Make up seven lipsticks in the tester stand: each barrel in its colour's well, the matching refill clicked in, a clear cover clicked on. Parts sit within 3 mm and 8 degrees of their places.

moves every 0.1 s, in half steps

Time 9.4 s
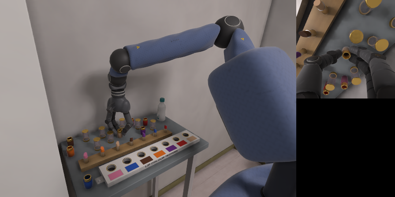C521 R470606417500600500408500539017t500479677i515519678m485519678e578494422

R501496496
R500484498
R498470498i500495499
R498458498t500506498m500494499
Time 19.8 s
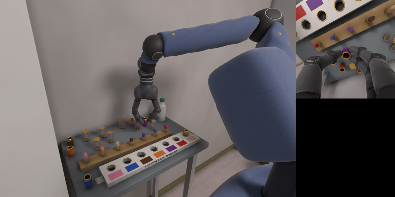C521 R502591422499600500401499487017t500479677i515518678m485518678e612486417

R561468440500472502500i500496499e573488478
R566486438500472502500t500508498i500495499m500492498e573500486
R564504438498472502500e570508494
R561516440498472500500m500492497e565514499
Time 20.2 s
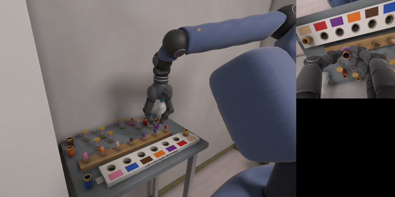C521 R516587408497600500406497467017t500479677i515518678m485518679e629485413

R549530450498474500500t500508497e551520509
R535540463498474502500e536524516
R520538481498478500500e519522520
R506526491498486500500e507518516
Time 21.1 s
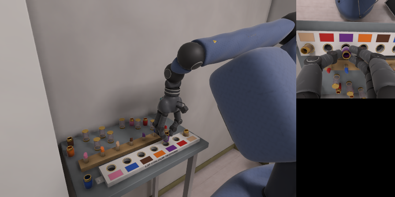C521 R524597400496600498416495446016t500479677i515518678m485518678e636490415

R496502497503500496500
R496504497505500495500
R496506497
R498508498502500498500
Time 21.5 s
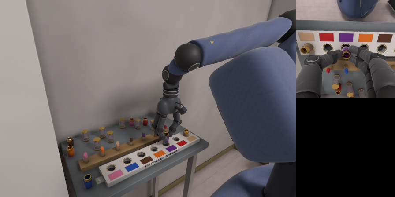C521 R524598400498600500416498446016t500479677i515518678m485518678e633488415

R500508498
R498508498
R498508498
R499508496
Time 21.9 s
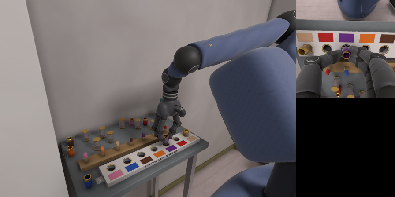C521 R524600400499600500416499446016t500479677i515518678m485518678e632489416

R499508496
R498508498
R500510498
R500510498
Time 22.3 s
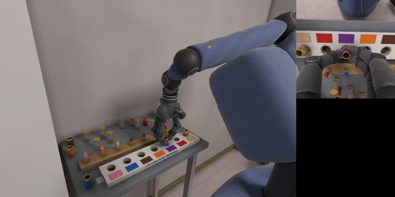C521 R524603400499600500416499446016t500479677i515518678m485518678e631490417

R500508498
R498508498
hold
R500496498
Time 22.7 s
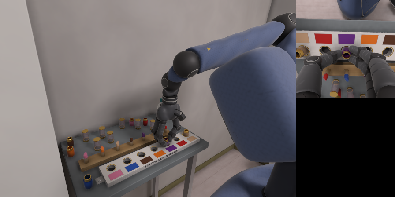C521 R524605400499600500416499446016t500479676i515518678m485518678e630491418

hold
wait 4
Rt500506498i500497499m500493498
Rt500502499i500499499m500498499
Rt500499500i500501500m500501500
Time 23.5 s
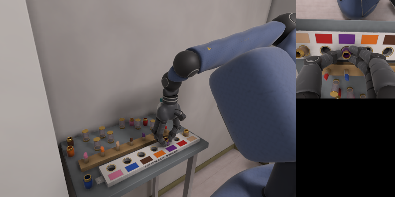C521 R524604400499600500416499446018t500479677i515519678m485519678e631491418

Rt500498500i500502500m500502500
Rt500497500i500503500m500503500
Rt500496500i500505500m500504500
Rt500495500i500506500m500506500
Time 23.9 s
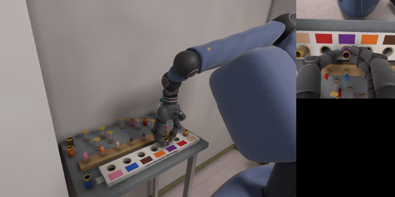C521 R524605400499600500416499446025t500475677i515522678m485522678e631491418

hold
Rt500498500
hold
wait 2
R498490498t500499500i500502500m500501500
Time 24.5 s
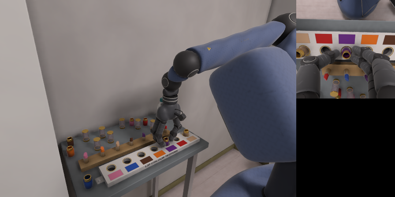C521 R524605400499600500416499446031t500472677i515526678m485526678e631491418

R498480498
R499470496
R495466495500496500500t500499500
R478468484500484500500
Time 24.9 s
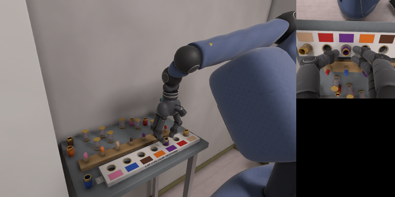C521 R523599400498600500416499445034t500471677i515528678m485527678e632489416

R459474468500470500500e466480486
R440484451500464500500e442476486
R427490441500464500500e424478491
R422494438500462500500e418482492
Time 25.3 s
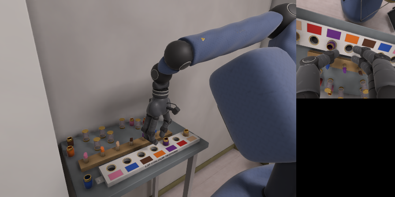C521 R511595391499600500433499426034t500471677i515528678m485527678e619483413

R422498438500462502500e417484489
R420498437500464502500e417488487
R420498435500464502500e415490485
R420500435500462502500e418492484
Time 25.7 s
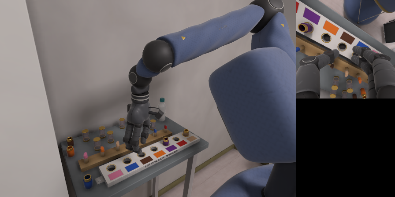C521 R493595377499600500457499410034t500471677i515528678m485527678e598479409

R422500438500462502500e418492480
R422502438498464502500e419494476
R422502438500464502500e418496471
R420504437500464502500e418498469
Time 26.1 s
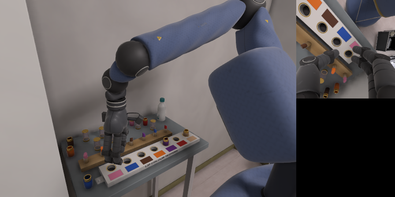C521 R475596364499600500485499401034t500471677i515528678m485527678e578477402

R422504438500464502500e421498466
R429506443500462502500e431500466
R438506450500462502500e441500467
R454504463500464502500e460500475
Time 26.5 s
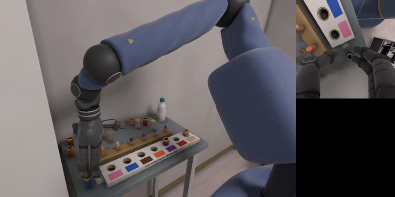C521 R459597352499600499514499401034t500471677i515528678m485527678e561476392

R472502477500466502500e476498484
R488500490500480502500e491500494
R497500495500494502500e499502504
Re503502507
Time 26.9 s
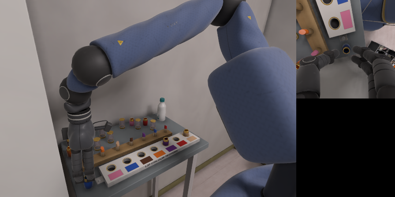C521 R455598349498600499529499404034t500471677i515528678m485527678e557476390

hold
R500500498
R500508498
R498520498
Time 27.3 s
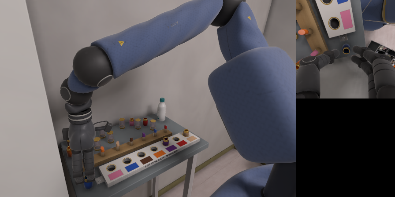C521 R455599349498600499529499404034t500471677i515528678m485527678e557476390

R498526498
R500528498t500504500i500496500m500495500
R500522498t500505500i500495500m500494500
R498514498t500505500i500495500
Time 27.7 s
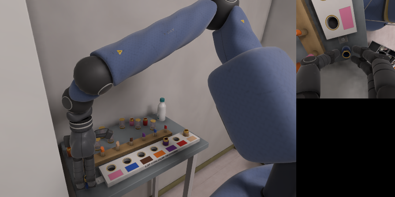C521 R455605349498600499529499404029t500474677i515525678m485524678e554479392

R500506498t500505500i500495500m500494500
Rt500505500i500495500m500494500
Rt500505500i500495500m500494500
Rt500501500i500495500m500499500
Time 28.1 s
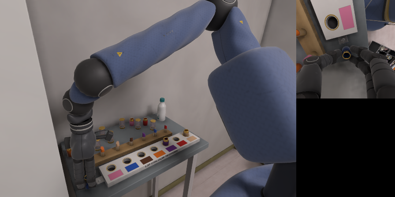C521 R455606349498600499529499404019t500478677i515520678m485519679e554479393

Ri500495500
Rt500504498i500498499m500496498
Rt500508498i500498499m500493498
Rt500508497i500498498m500493498
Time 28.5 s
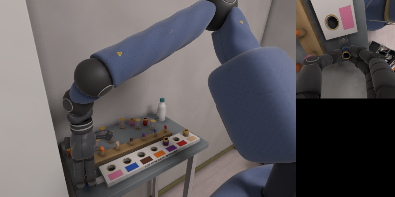C521 R455606349498600499529499404018t500478677i515519678m485518678e554479393

R498498498t500507498i500497498
R498492498i500496498
R500482498i500496499e509492494
R500474498e514488490
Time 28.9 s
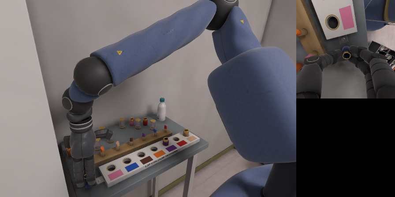C521 R455604349498600499529499404017t500479677i515519678m485518679e555478392

R502470500500498500500
R512470512498484498500
R528470525498470498500
R550478541498466498500
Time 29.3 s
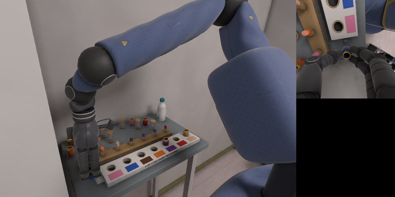C521 R458598352499600498541498409017t500479677i515519678m485518679e561475391

R566486554498464498500t500507497i500495498m500492497e575484515
R571492561498464498500t500508497e579484514
R569494559500464498500i500494498e575488513
R562500553500464498500m500492497e561492511
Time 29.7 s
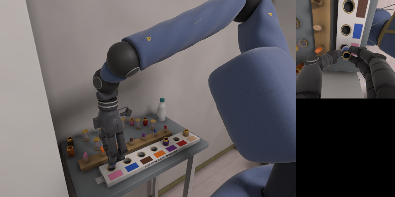C521 R472596363500600496561497421016t500480676i515518678m485518678e579472394

R553502546499464496500e548494504
R535502531499464496500e529494497
R521504518500468498500e514494492
R509502508500480498500
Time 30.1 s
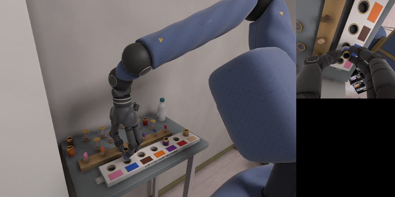C521 R483597373503600496582495444016t500480676i515518678m485518678e587471394

hold
R498498498502500498500
hold
R499500496500500500500
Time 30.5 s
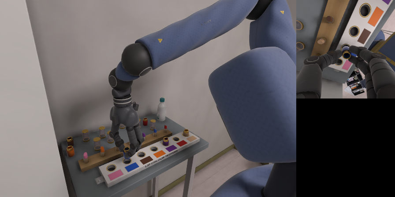C521 R483597373504600496584495446016t500480676i515518678m485518678e586470393

R500502498497500506500
R502504498494500511500
R502506498
R500508498
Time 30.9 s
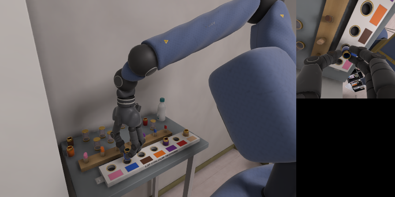C521 R484598373499600493584497446016t500480676i515518678m485518678e590473399

R497508495
R497508495
R498510498
R500510498
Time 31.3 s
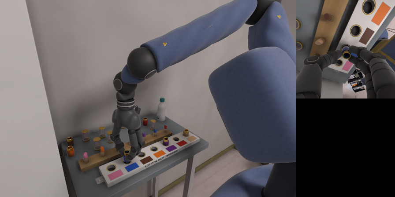C521 R483600373499600493584497446016t500480676i515518678m485518678e589474400

R500510498
R498508498
R498510498
R500510498
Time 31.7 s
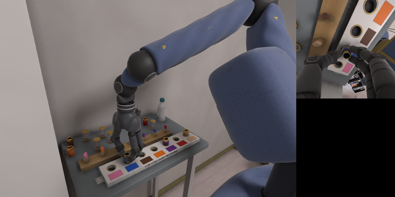C521 R484603373499600493584497446016t500480676i515518678m485518678e588475401

R500508498
R498504498
hold
Rt500507498i500496499m500493498
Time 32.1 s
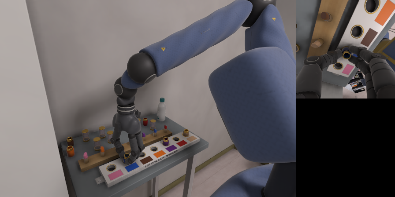C521 R484605373499600493584497446016t500479677i515518678m485518678e587475402

R500500498t500506498i500497499m500494498
hold
Rm500493498
Rt500508498i500496499
Rt500508497i500495498m500492497
Rt500505498i500497499m500495498
Rt500501500i500499500m500499500
Rt500499500i500501500m500501500
Rt500497500i500503500m500503500
Rt500496500i500504500m500504500
Rt500494500i500507500m500508500
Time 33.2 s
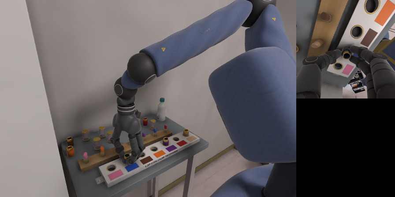C521 R484605373499600493584497446023t500476677i515521678m485522679e587475402

hold
Rt500496500i500504500m500504499
Rt500499500
hold
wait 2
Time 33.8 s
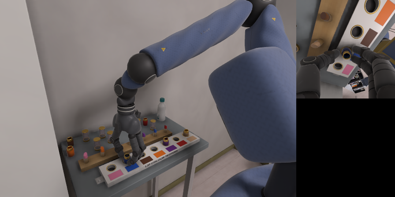C521 R484605373499600493584497446032t500472677i515526678m485527678e587475402

R498488498t500499500i500501500m500501500
R499478496e512492490
R501468496e517488485
R496462497e517488487
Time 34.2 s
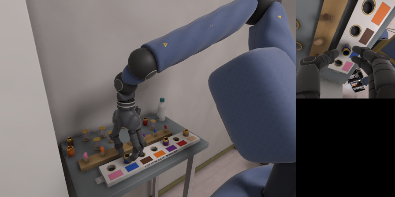C521 R484601373499600493584497446033t500471677i515527678m485527678e590473399

R481456503e504490487
R462456506500500502500e489490484
R435466509
R412478513501500504500
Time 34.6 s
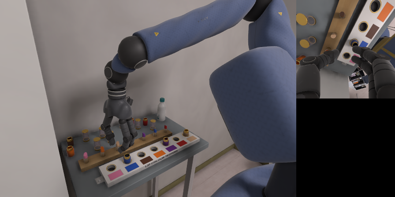C521 R473591375498600493584498446034t500471677i515527678m485528678e586471396

R402492515
R402498515501502504500e424512491
R402502515e424516491
R402506515501500506500e424520493
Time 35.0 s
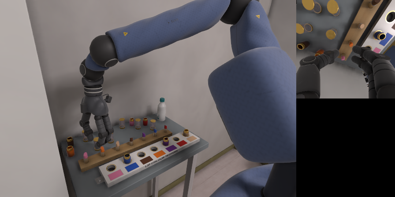C521 R454591379496600493584500446034t500471677i515527678m485528678e568474393

R402512515501500506500
R406514516501500506500
R414518513
R427518512501502506500
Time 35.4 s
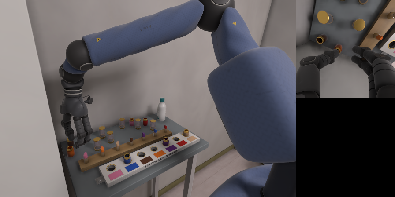C521 R431595383493599493584502446034t500471677i515527678m485528678e551479391

R448516507
R469512505501500504500
R486506502
hold
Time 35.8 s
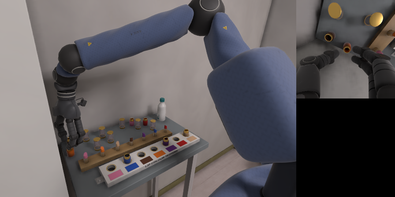C521 R425597385491599493584504446034t500471677i515527678m485528678e545483392

hold
hold
R500510498
R498520498
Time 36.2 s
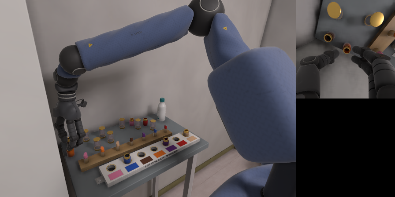C521 R425599385490599493584504446034t500471677i515527678m485528678e545483392

R498526498
R500528498t500504500i500496500m500496500
R500522498t500505500e493508505
R500514498t500505500i500496500m500496500
